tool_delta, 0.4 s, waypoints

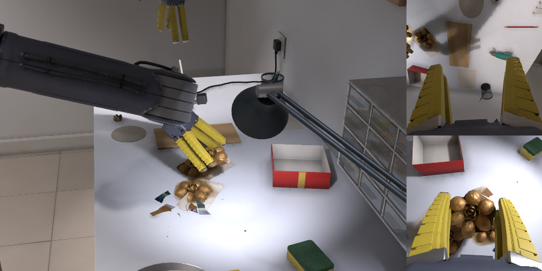R 33 714 1240, 71 66 -24, -32 1 -95, 89. L -91 499 1592, 0 100 0, -38 0 92, 110. Camera 805, 0 47 88, 100 0 0

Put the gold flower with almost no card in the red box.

R588420590518504484498 L500500500
